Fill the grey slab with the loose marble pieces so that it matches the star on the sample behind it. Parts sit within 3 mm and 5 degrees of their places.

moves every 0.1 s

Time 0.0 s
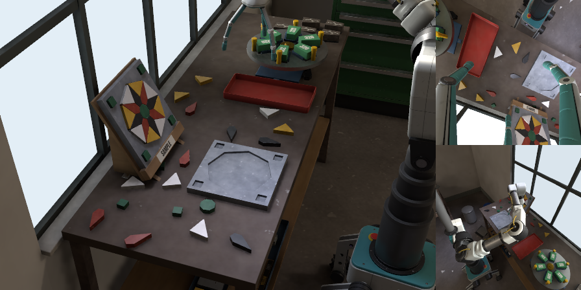C538 R525710657500600500459500409175t500404700i583548700m417548700e604651702

R501499498
R501503499t500506500i495497500m505497500
R501509499t500512500i490494500m510494500
R501520499t500511500i490494500m510494500
R500532499t500511500i491495500m509495500
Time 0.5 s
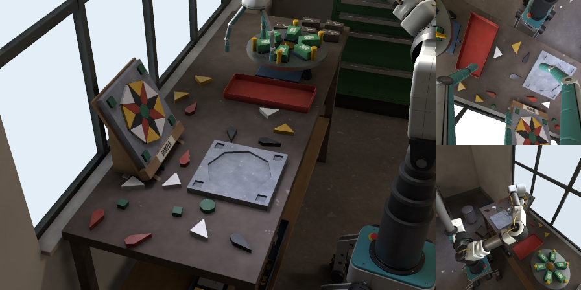C538 R525712657500600500459500409159t500414700i575543700m425543700e604652702

R500545498t500511500i490495500m510495500e497520510
R500557498t500511500i491495500m509495500e495525511
R501565498t500511500i491495500m509495500e494528511
R501570498t500511500i491494500m509494500e493532511
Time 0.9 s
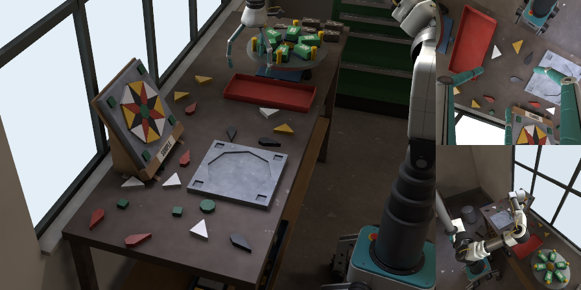C538 R525726657500600500459500409131t500428700i563536700m437536700e603659705

R501572499t500511500i491494500m509494500e493535511
R501573499t500511500i490494500m510494500e493536510
R501570499t500511500i490495500m510495500e493534507
R501566498t500511500i490495500m510495500e493533505
